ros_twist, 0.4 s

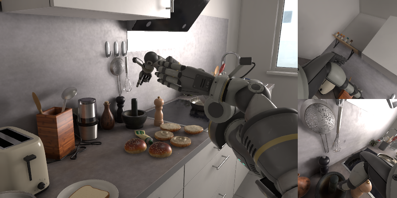R 547 -677 1173, 40 -14 -91, -33 -95 0, 55, tips 12 5 105, 20 73 105, 5 73 105, -8 34 56, -18 33 50. L 540 85 1356, 27 -96 5, -92 -27 -28, 81, tips 13 10 103, 18 -89 104, 3 -90 105, -11 -90 102, -24 -88 86. Camera 714 713 1443, -15 -96 -25, -99 16 0

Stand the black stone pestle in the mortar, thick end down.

right_twist: {linear: {x: -0.002, y: 0.000, z: 0.006}, angular: {x: 0.00, y: 0.00, z: 0.00}}
right_gripper: {position: 0.055}
right_thumb: {thumb_x: 0.000, thumb_y: 0.000, thumb_z: 0.000}
right_index: {index_x: 0.000, index_y: 0.000, index_z: 0.000}
right_middle: {middle_x: 0.000, middle_y: 0.000, middle_z: 0.000}
right_ring: {ring_x: 0.000, ring_y: 0.000, ring_z: 0.000}
right_little: {little_x: 0.000, little_y: 0.000, little_z: 0.000}
left_twist: {linear: {x: 0.000, y: 0.000, z: 0.000}, angular: {x: 0.00, y: 0.00, z: 0.00}}
left_gripper: {position: 0.081}
left_thumb: {thumb_x: 0.000, thumb_y: 0.000, thumb_z: 0.000}
left_index: {index_x: 0.000, index_y: 0.000, index_z: 0.000}
left_middle: {middle_x: 0.000, middle_y: 0.000, middle_z: 0.000}
left_ring: {ring_x: 0.000, ring_y: 0.000, ring_z: 0.000}
left_little: {little_x: 0.000, little_y: 0.000, little_z: 0.000}
